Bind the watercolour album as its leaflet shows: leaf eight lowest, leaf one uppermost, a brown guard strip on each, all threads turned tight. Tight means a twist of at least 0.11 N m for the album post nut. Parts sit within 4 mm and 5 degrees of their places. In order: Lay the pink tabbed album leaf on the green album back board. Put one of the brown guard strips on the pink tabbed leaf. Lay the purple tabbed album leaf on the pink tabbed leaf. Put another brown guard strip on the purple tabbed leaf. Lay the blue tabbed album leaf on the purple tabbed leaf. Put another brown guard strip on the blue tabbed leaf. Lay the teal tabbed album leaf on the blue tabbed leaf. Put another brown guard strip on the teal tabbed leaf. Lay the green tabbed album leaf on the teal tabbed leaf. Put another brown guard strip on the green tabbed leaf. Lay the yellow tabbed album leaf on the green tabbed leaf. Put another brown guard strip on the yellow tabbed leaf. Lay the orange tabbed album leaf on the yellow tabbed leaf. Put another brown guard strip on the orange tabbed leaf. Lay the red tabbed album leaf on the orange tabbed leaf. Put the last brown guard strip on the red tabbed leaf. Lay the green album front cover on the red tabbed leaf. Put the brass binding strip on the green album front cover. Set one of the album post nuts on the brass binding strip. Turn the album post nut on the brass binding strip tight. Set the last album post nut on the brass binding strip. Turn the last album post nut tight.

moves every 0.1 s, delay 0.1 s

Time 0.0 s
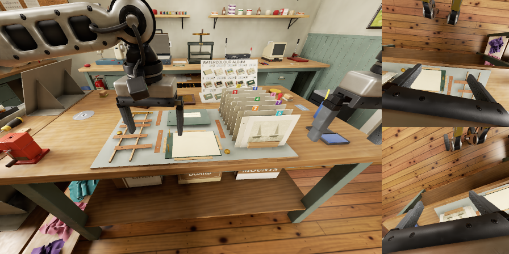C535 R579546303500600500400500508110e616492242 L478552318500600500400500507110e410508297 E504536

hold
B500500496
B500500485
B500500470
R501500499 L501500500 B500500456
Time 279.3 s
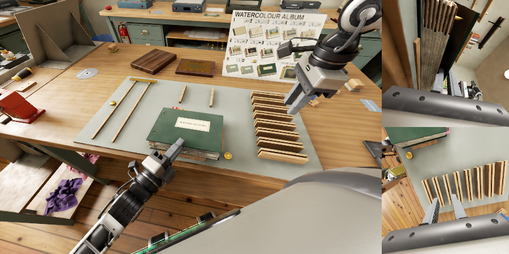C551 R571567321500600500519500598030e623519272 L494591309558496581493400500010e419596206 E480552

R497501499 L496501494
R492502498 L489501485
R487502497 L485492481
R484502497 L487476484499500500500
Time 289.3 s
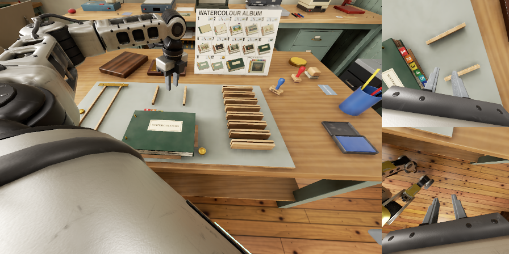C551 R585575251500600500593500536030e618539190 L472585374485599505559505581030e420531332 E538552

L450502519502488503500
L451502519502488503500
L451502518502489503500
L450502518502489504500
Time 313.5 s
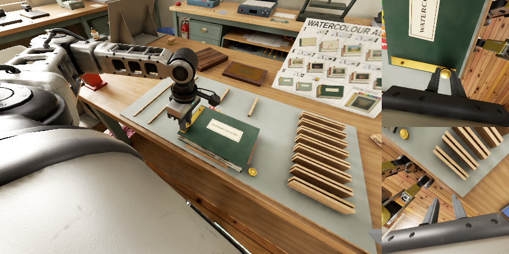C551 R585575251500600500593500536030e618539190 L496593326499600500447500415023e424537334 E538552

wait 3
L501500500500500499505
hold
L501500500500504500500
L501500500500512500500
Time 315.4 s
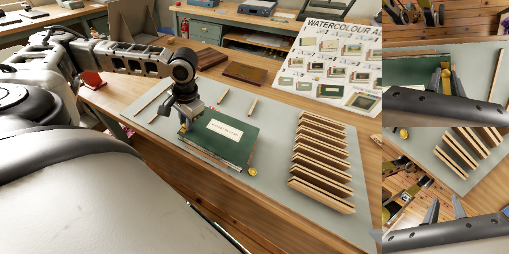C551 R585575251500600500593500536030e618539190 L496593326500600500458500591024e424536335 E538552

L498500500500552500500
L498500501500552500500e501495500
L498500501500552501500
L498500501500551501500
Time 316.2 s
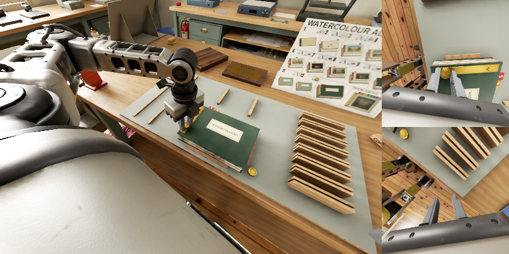C551 R585575251500600500593500536030e618539190 L496593325500600500592500540024e424535335 E538552

L499500503501551500500
L499500503501551500500e500497500
L499500503501552500500
L500500503500552500500
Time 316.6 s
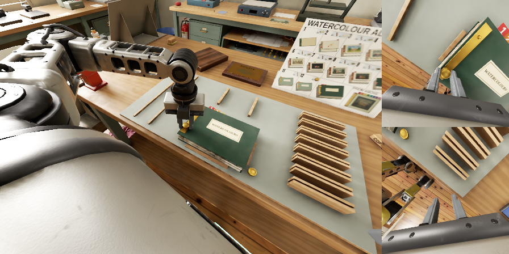C551 R585575251500600500593500535030e618539190 L496594325500600500593500463024e424534335 E538552

L500500503500552500500
L500500502501552499500
L501500502501551499500e499497500
L501500502500551499500
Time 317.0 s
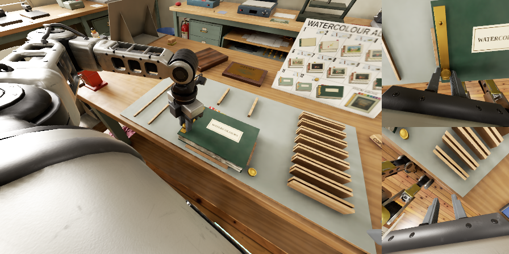C551 R585576251500600500593500536030e618540190 L495594325500600500540500408024e424534335 E538552

L501500502500540500500
L501500501500519500500
L501500501500505499500
hold
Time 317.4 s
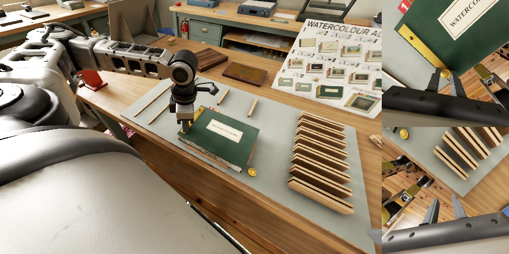C551 R585576251500600500593500536030e618540190 L495594326499600500504500400024e424534335 E538552

hold
L501500501500500500510
L501500501500500500509
hold
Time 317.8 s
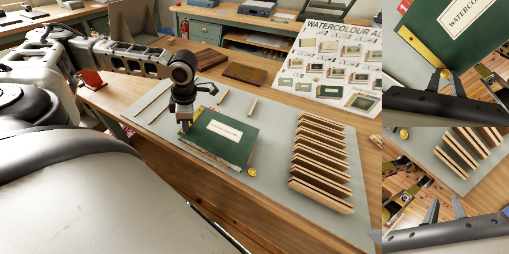C551 R585576251500600500593500536030e618540190 L496594326500600500503500400034e424534335 E538552

L500500500500499500500
L500500500500495500500
L500500500500488500500
L500500500500475500500
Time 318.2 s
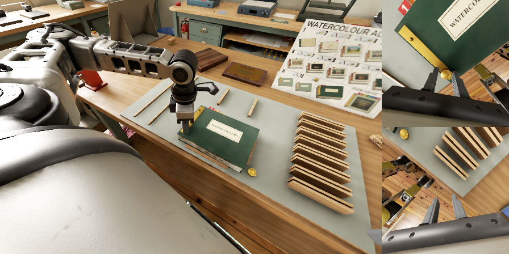C551 R585576251500600500593500536030e618540190 L496594326500600500512500401033e424534335 E538552

L500500500500459500500
L500500500500449500500e499500500
L500500500501445500500
L500500500501445500500
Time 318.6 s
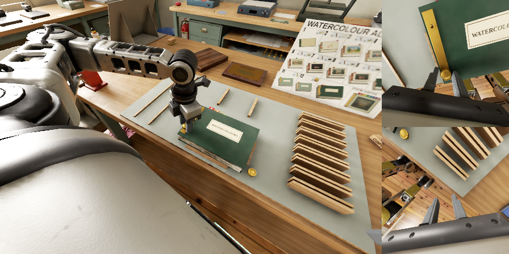C551 R585575251500600500593500536030e618539190 L496593326500600500574500433033e424534335 E538552

L500500500500445500500
L500500500500445500500e500500500
L500500500500445501500
L500500500500445500500
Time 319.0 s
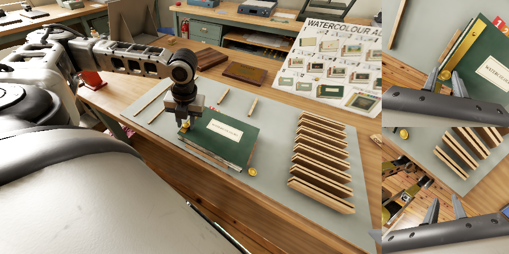C551 R585575251500600500593500536030e618539190 L496594326500600500599500510033e424535335 E538552

L500500500500445500500
L500500500500446500500e499500500
L500500500500446500500
L500500500500445500500
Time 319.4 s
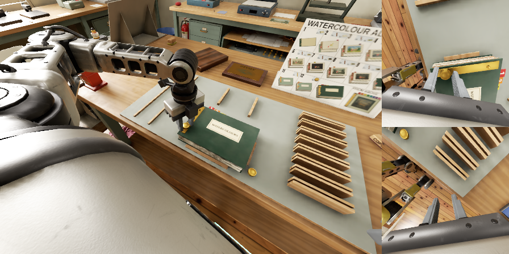C551 R585575251500600500593500536030e618539190 L496594326500600500567500574033e424535334 E538552

L500500500500445500500
L500500500500445500500e501500500
L500500500500445500500
L500500500500445500500
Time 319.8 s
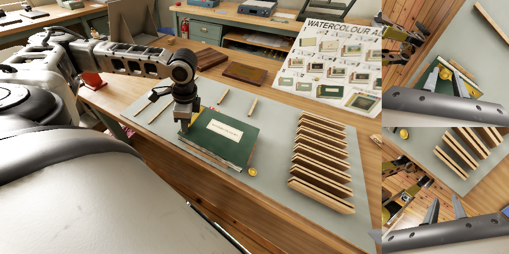C551 R585575251500600500593500536030e618539190 L496593326500600500479500598033e424536334 E538552

L500500500500445500500
L500500500500445501500e501499501
L500500500500445501500
L500500500500445500500
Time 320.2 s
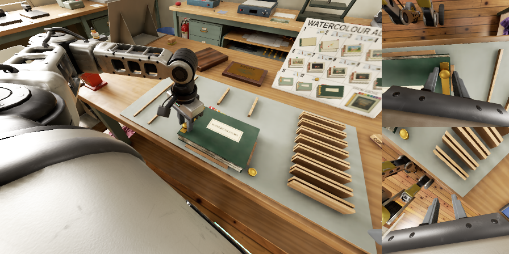C551 R585575251500600500593500536030e618539190 L496593326500600500413500550033e424536335 E538552

L500500500500446500500
L500500500500446500500
L500500500500445500500
L500500500501457500500
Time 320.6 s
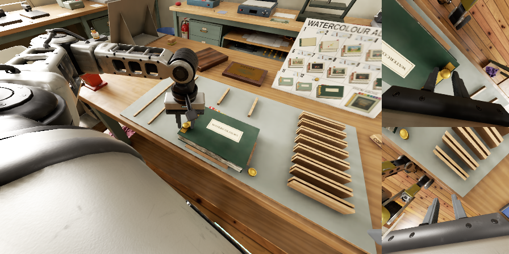C551 R585575251500600500593500536030e618539190 L496594326500600500402500480033e424537334 E538552

L500500500501480500500
L500500500500495500500
L500500500
hold
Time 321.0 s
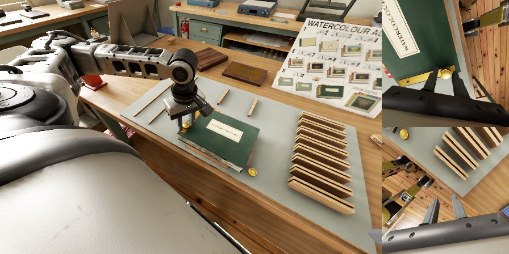C551 R585575251500600500593500536030e618539190 L496593326500600500412500453033e424538334 E538552

L500500500500501500487
hold
hold
hold
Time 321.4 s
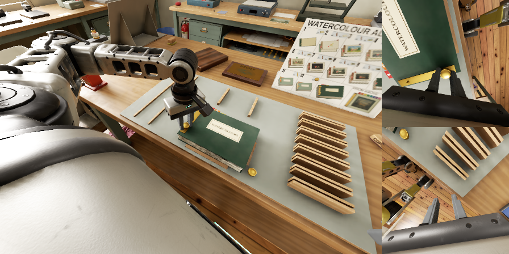C551 R585575251500600500593500536030e618539190 L496593326500600500412500453023e424538334 E538552

L500500500500504500496
L500501500500511500500e500495501
L500501500500525500500
L500501500499541500500
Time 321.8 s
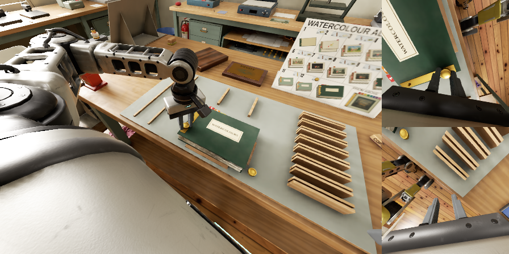C551 R585575251500600500593500536030e618539190 L496593326500600500402500480022e424536334 E538552

L500501500499551500500
L500501500500555500500
L499501500500555500500
L499501500500555500500
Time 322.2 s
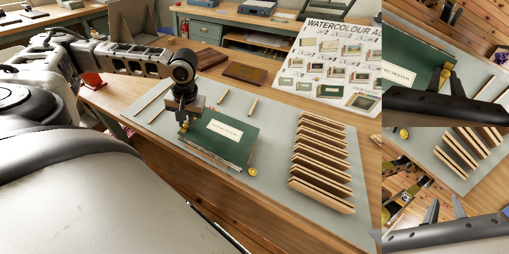C551 R585575251500600500593500536030e618539190 L496593326500600500419500558022e424536335 E538552

L499501500500555500500
L499501500499555500500
L499501500499555500500e499497500
L498501500500555500500
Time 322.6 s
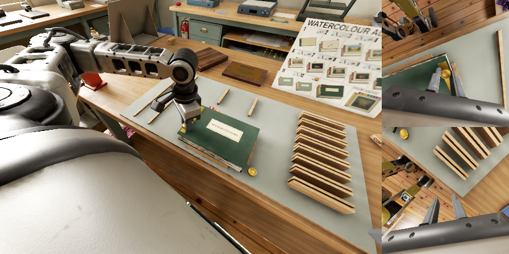C551 R585575251500600500593500536030e618540190 L496594326500600500489500599022e424536335 E538552

L498501501500555500500
L498501501500554500500
L498500501500554500500
L498500501500555501500e500497501
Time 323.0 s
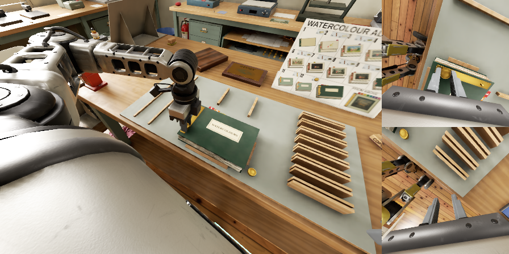C551 R585576251500600500593500536030e618540190 L496594325501600499558500581022e424536334 E538552

L499500502501555500500
L499500502501555500500
L499500502500555500500
L499500502500554500500e500495501
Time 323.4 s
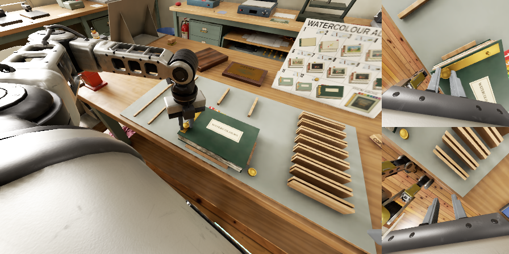C551 R585575251500600500593500536030e618539190 L496594325500600499599500510022e424535335 E538552

L499500502501554500500
L500500502501555500500
L500500502500555499500
L500500502500555499500
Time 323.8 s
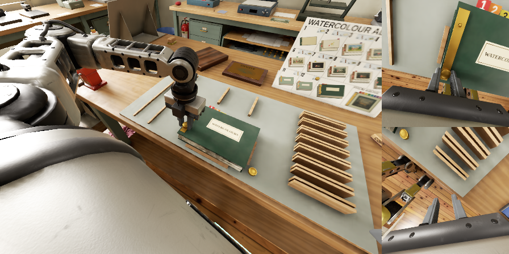C551 R585574251500600500593500536030e618539190 L496593325500600500567500426022e424533335 E538552

L500500502500555499500
L501500501500555499500
L501500501500542500500
L501500501500520500500
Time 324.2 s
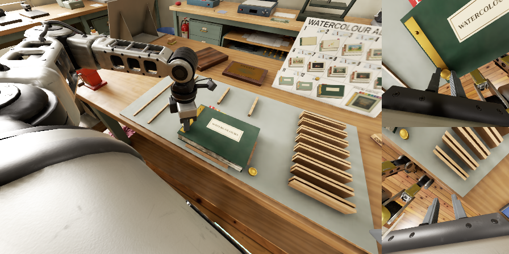C551 R585574251500600500593500536030e618539190 L496593326499600500505500400022e425533335 E538552

hold
hold
L501500501500500499510
hold
